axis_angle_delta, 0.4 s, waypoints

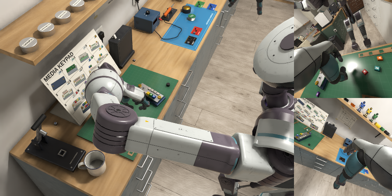R 326 -561 405, 0 0 -100, 100 -9 0, 119, tips 21 -14 152, 30 130 154, 6 130 155. L 642 3 73, -6 -5 -100, 91 40 -8, 11, tips 24 -36 133, 26 -80 136, 9 -54 92. Camera 262 696 1097, 27 -58 -77, -90 -43 1

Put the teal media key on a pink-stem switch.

right position: 0.0 0.0 0.0; rotation: 0.05 0.14 0.99 0.5; thumb: 0.0 0.0 0.0; index: 0.0 0.0 0.0
left position: -0.5 7.1 -0.1; rotation: 0.03 0.03 -1.00 32.3; gripper: 1.2; thumb: 0.0 0.0 0.0; index: -0.1 0.0 0.1; middle: 0.0 0.0 0.0
